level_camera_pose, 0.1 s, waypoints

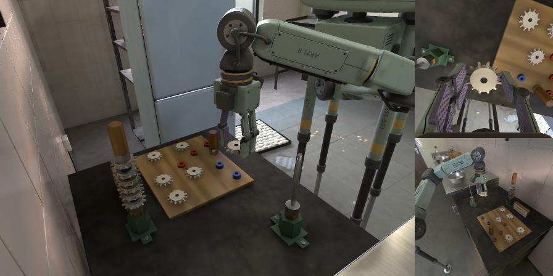R 48 334 532, -1 100 0, -73 -1 69, 53. Base. Camera 525, -3 51 86, 100 5 0
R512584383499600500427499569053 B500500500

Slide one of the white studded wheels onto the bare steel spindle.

R530571372500600500425500566051 B501499500
